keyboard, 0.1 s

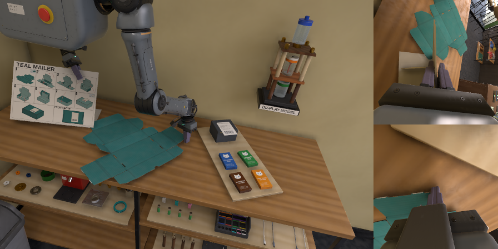R 86 821 1037, 9 99 -7, 73 -11 -67, 0. L -508 597 1215, 50 74 -45, -10 -47 -88, 14. Base. Camera 836, 6 57 82, 99 -10 0

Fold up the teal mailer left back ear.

L> x14
